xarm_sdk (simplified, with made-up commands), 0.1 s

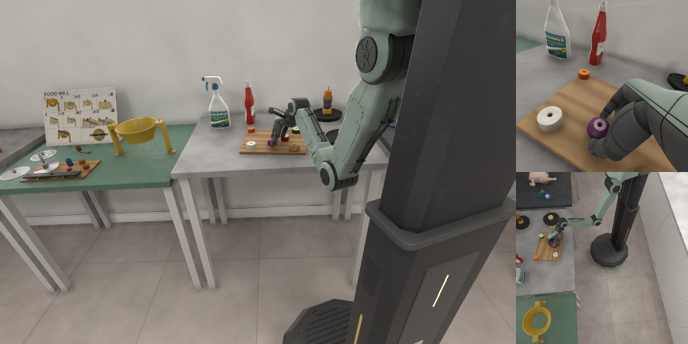R 699 51 41, 14 38 -91, 94 -34 0, 27, tips 19 24 149, 20 88 150, 8 52 89, -13 48 80. Base. Camera -408 429 620, 81 -21 -54, -30 -95 -7
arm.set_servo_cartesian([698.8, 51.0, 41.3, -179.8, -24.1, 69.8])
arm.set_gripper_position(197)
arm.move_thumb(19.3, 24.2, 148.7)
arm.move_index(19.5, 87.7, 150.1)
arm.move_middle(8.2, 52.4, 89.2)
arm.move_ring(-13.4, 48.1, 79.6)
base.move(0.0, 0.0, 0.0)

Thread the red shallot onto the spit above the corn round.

arm.set_servo_cartesian([698.9, 51.0, 41.5, -179.9, -24.1, 69.8])
arm.set_gripper_position(87)
arm.move_thumb(20.3, 35.2, 146.7)
arm.move_index(21.5, 74.7, 148.1)
arm.move_middle(8.2, 52.4, 87.3)
arm.move_ring(-13.4, 49.1, 77.6)
